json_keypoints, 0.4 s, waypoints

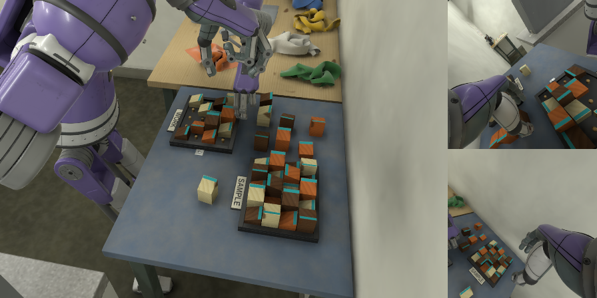R 335 -300 410, 1 0 -100, 100 0 1, 51, tips 15 14 124, 24 80 126, 6 80 125, -10 40 66. L 390 -32 111, 7 -2 -100, 28 96 1, 52, tips 15 -13 125, 24 -79 126, 7 -80 126, -10 -40 66. Base. Camera 298 -804 730, 3 70 -71, 100 -5 -1
{"right": {"points": [334.7, -299.9, 529.8, 299.8, -300.1, 409.6, 370.9, -300.1, 410.0], "thumb": [14.7, 13.8, 124.2], "index": [23.6, 79.7, 125.6], "middle": [5.9, 80.0, 125.1], "ring": [-10.0, 39.9, 66.2]}, "left": {"points": [381.3, -30.3, 230.5, 400.2, 2.2, 111.1, 379.9, -66.5, 110.6], "thumb": [15.1, -13.3, 124.6], "index": [23.7, -79.4, 125.6], "middle": [6.8, -80.3, 125.8], "ring": [-9.8, -40.2, 65.8]}, "base": [0.0, 0.0, 0.000]}

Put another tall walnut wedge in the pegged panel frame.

{"right": {"points": [334.2, -299.9, 529.5, 299.4, -299.9, 409.3, 370.3, -299.9, 409.7], "index": [23.5, 80.1, 125.6], "ring": [-10.1, 39.9, 65.5]}, "left": {"points": [436.8, -78.7, 216.7, 447.7, -44.4, 96.8, 427.0, -112.7, 96.6], "thumb": [14.6, -13.4, 124.6], "index": [23.7, -80.0, 125.6], "middle": [6.8, -80.4, 125.7], "ring": [-9.8, -40.2, 66.2]}, "base": [-0.7, -0.3, -0.001]}
